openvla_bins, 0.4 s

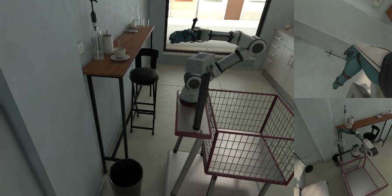R 182 -318 956, 0 38 -93, -99 9 4, 92, tips 15 -12 123, 19 106 124, 4 84 123, -13 91 122. Camera 1633, 1 -85 -53

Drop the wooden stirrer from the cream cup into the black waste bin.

128 128 128 128 128 128 191 128 128 128 127 128 128 130 113 103 130 108 92
